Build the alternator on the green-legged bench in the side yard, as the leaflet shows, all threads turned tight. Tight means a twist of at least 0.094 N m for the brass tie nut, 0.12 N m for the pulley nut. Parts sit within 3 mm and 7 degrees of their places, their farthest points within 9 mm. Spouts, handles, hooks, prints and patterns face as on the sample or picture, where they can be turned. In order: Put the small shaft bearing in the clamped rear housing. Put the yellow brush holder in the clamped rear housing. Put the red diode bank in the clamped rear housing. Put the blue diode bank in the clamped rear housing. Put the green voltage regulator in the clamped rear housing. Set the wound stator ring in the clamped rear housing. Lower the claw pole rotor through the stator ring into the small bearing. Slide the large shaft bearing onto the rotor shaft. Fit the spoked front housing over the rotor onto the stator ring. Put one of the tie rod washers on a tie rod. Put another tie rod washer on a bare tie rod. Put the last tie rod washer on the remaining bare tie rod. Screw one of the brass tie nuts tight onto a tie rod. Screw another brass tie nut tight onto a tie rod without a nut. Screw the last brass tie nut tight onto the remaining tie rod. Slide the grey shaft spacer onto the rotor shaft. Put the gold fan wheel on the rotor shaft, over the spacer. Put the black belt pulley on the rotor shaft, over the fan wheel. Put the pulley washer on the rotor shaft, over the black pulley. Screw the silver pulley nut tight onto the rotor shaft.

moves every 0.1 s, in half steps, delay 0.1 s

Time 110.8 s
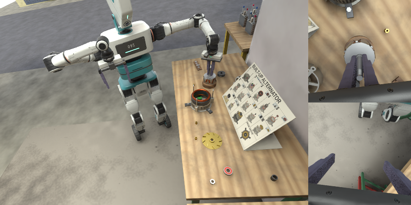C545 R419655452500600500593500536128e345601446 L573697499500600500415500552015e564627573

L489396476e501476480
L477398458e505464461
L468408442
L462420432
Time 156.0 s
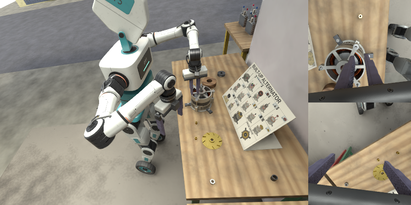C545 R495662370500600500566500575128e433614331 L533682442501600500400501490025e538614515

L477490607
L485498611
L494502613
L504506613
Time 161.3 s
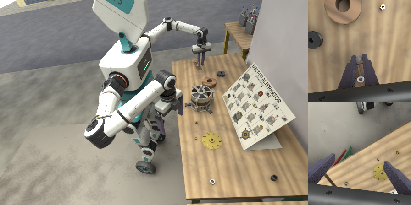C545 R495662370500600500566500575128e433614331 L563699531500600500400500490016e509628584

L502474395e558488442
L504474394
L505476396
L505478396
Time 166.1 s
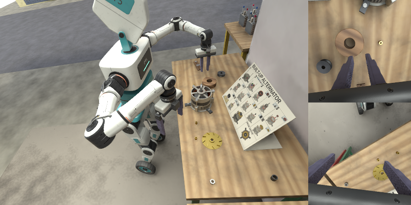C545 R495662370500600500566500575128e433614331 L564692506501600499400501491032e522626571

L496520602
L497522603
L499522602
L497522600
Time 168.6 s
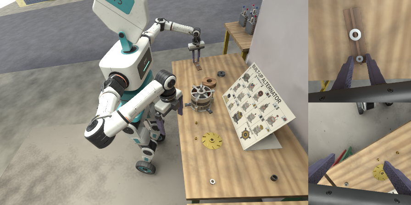C545 R495662370500600500566500575128e433614331 L561718578499600500401499490032e491630594

hold
hold
hold
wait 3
L499476491
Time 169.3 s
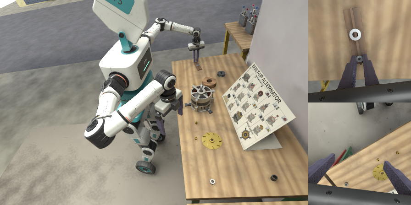C545 R495662370500600500566500575128e433614331 L561718578499600500401499490017e491630594

L496454476
L488448446
L482452416
L480458402
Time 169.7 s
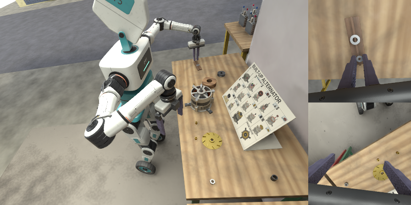C545 R495662370500600500566500575128e433614331 L561712575500600500401500489017e490630595

L477464397
L479466396
Re500502500 L478468395e538492482
L478470395
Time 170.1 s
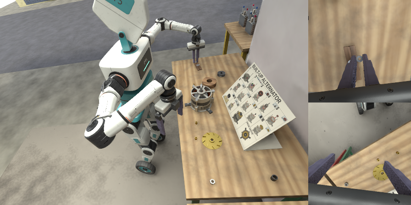C545 R495662370500600500566500575128e433614331 L556702550500600501401500490017e494630593

L478470395
L478472395
L478472395
L478474395e562482449
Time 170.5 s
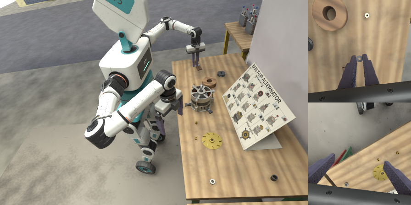C545 R495662370500600500566500575128e433614331 L551695527500600501401500490017e506628586

L478476395
L478476392
L476478393
L478480395
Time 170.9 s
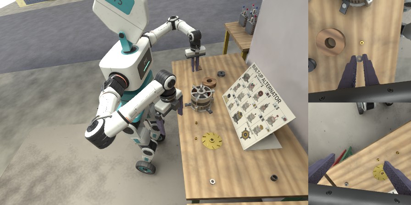C545 R495662370500600500566500575128e433614331 L546689503500600501401500490017e520624573

L478482392
L478486392
L479490396
L483504420e525492430
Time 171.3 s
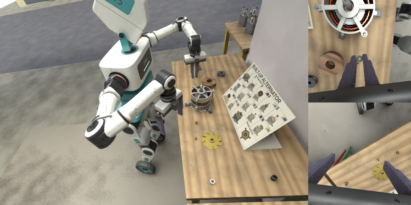C545 R495662370500600500566500575128e433614331 L541685479499600501401500490017e533621553

L488516450
L494512477
hold
hold
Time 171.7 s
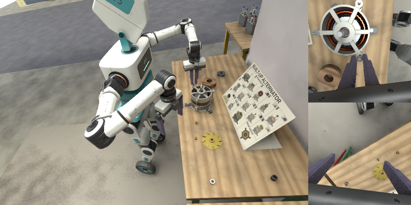C545 R495662370500600500566500575128e433614331 L538687467499600501401499490017e537621541

L501500502
hold
hold
L498504501499500498500
L497508502
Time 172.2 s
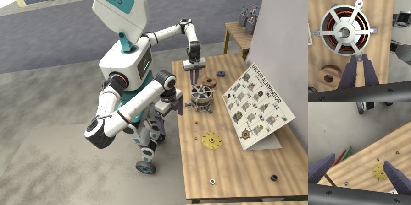C545 R495662370500600500566500575128e433614331 L538687467499600501401499490017e537621542

L498514501
L500518500
L500520500
L500522500
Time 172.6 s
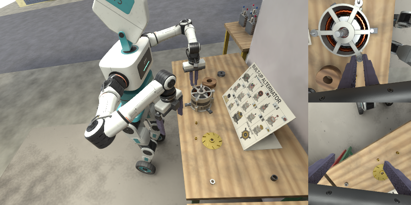C545 R495662370500600500566500575128e433614331 L537689467500600500401500490017e537622542

L500514500
hold
L500502500
hold
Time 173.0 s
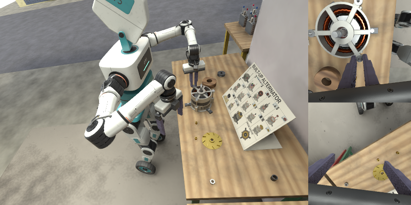C545 R495662370500600500566500575128e433614331 L537692467500600500401500490017e537623542

hold
hold
L500502500500500500510
L500502500500500500508
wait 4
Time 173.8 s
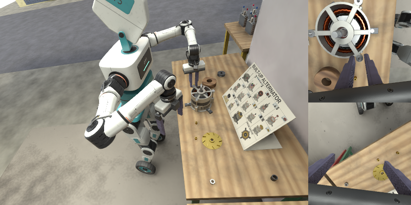C545 R495662370500600500566500575128e433614331 L537692467500600500401500490024e537623542

L501490502
L501470502
L493464514500492500500
L480482542500480500500
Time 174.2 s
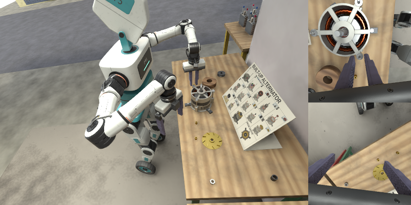C545 R495662370500600500566500575128e433614331 L537688467500600500401500489025e536622542

L477506563500472500504
L485526570500470500500
L493542569500468500500
L507548568501466502500
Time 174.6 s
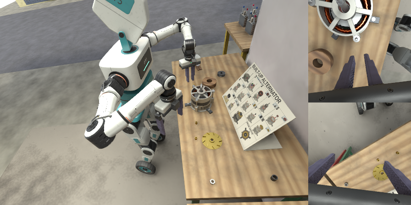C545 R495662370500600500566500575128e433614331 L534690479501600500404500471025e532623555

L518550563501466502500
L529554558500468500500e469514547
L535556549500468500500e476512536
L538554542500466500500e480520523
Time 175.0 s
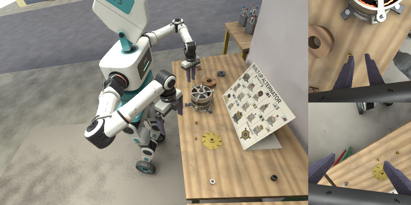C545 R495662370500600500566500575128e433614331 L538703494500600499416500445029e525627567

L533550531500470500500
L521540517502476499500
L510526508502486499500
hold
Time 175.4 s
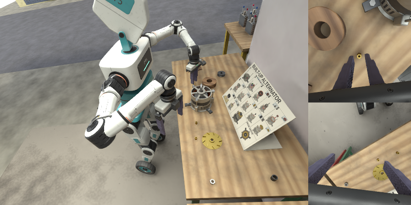C545 R495662370500600500566500575128e433614331 L544712500500600500429500430029e522631571

L500502500499498498500
hold
L500500500500500500500
L500506500500498500500
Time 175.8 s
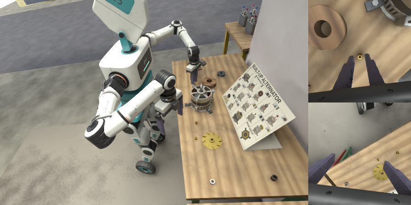C545 R495662370500600500566500575128e433614331 L544713500501600500431500428029e522632571

L497518499500494500500
L496524501501494502500
L498520501
L500518500
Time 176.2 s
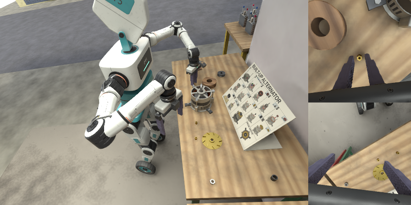C545 R495662370500600500566500575128e433614331 L544717501500600500433500426029e522633571

L500520500
L500516500
hold
hold
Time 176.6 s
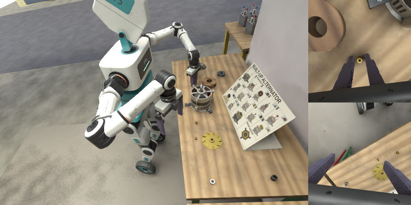C545 R495662370500600500566500575128e433614331 L544720501500600500433500426029e523635570

L500500500500500500472
hold
hold
hold
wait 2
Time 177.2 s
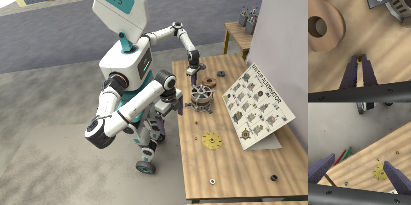C545 R495662370500600500566500575128e433614331 L544721501500600500433500426012e523635570

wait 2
L500480500500496500500
L499458498500492500500
L497444492500484500500
L497440485500474500500
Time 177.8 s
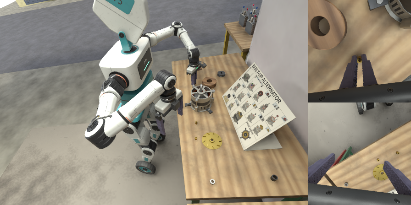C545 R495662370500600500566500575128e433614331 L544716500500600500435500424012e522633571

L497436473500470500500e514472486
L493436464500468500500
L491440458500466500500
L492444452500466500500
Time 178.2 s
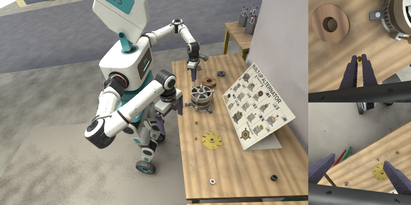C545 R495662370500600500566500575128e433614331 L543702495500600500454500411012e525628568

L492446448501466502500
L491450443500466500500
L489456440500464500500
L488460438500464500500
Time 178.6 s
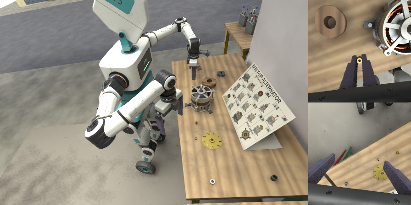C545 R495662370500600500566500575128e433614331 L541690484500600500478500402012e531623558

L488470436498466501500
L490482439498468501500
L493500457500474500500
L496514476499476498500e506496479
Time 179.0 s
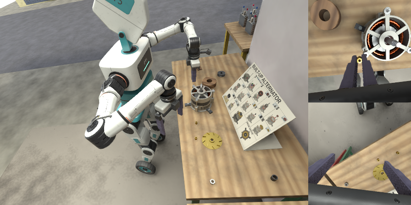C545 R495662370500600500566500575128e433614331 L538683470499600500505500400012e536620545

L499514491499450498500e501496494
L499506498500420500500e500496500
L500502500500406500500
L501500502500404500500
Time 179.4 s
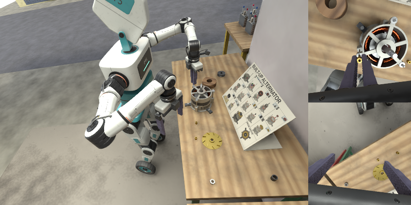C545 R495662370500600500566500575128e433614331 L537686467500600500542500409012e536619542

L501500502500404500500
L500500500500412500500
L500500500500446500500
L500500500500480500500
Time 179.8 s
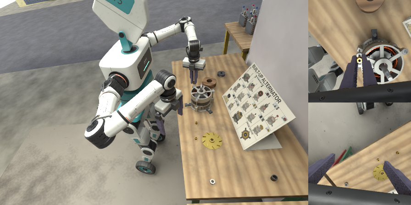C545 R495662370500600500566500575128e433614331 L538686467500600500588500452012e536618542

hold
hold
L500504500
L497510499
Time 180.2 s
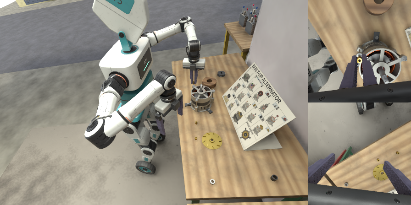C545 R495662370500600500566500575128e433614331 L537686467500600500594500467012e536618542

L497514499
L500516500e500500500
L500518500498500501500
L500516500
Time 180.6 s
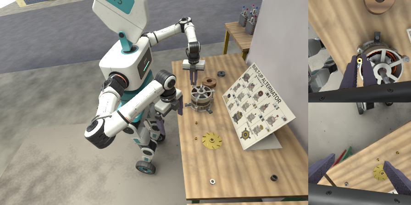C545 R495662370500600500566500575128e433614331 L537688467500600500594500467012e536618542

L498512501
hold
hold
L500506500500546500500
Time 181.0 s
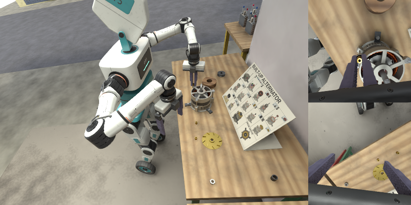C545 R495662370500600500566500575128e433614331 L537690467500600499594500467012e536619542

L500506500500592500500
L500506500500608500500
L500506500500610500500
L500506500500610500500
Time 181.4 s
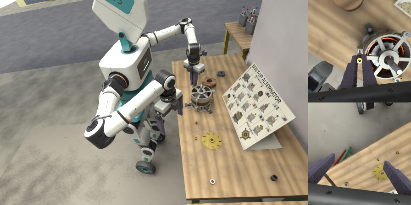C545 R495662370500600500566500575128e433614331 L537690467500600500556500417012e536620542

L500506500500610500500e501502497
L500506500500610500500
L500506500499610498500
L500506500499610498500
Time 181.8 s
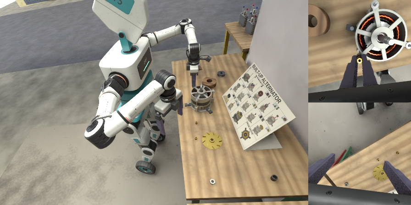C545 R495662370500600500566500575128e433614331 L537690467500600500476500403012e537621542

L500506500500610500500
L500506500500610500500
L500506500500610500500e500502500
L500506500500610500500
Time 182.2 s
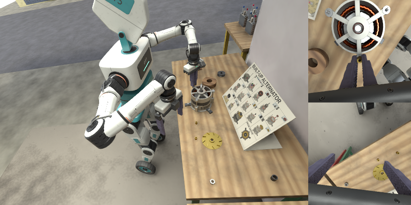C545 R495662370500600500566500575128e433614331 L537690467500600500412500452012e537623542

L500506500500610500500
L500506500500610500500
L500506500500610500500
L500506500500610500500
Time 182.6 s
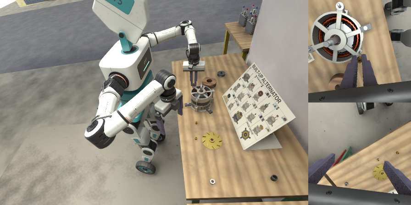C545 R495662370500600500566500575128e433614331 L537690467500600500402500522012e537624542

L500506500500610500500e500502500
L500506500500610500500
L500506500500608500500
L500506500500608500500
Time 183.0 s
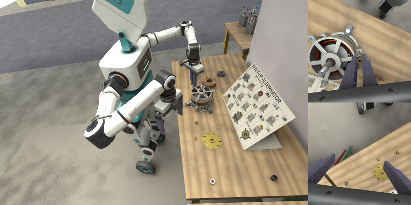C545 R495662370500600500566500575128e433614331 L537690467500600500459500591012e537624542

L500506500500610500500
L500506500500610500500
L500506500500610500500e500500500
L500506500500610500500
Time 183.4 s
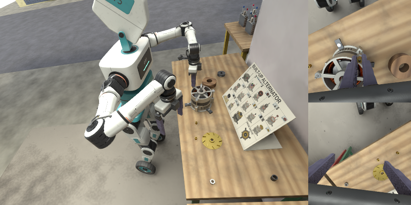C545 R495662370500600500566500575128e433614331 L537690467500600500539500592012e537626542

L500506500500610500500
L500506500498610501500
L500506500498604501500
L500506500500564500500
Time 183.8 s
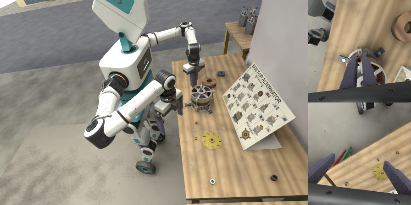C545 R495662370500600500566500575128e433614331 L537690467500600500594500534012e537626542

L500506500500522500500
hold
hold
L500506500500502500510
hold
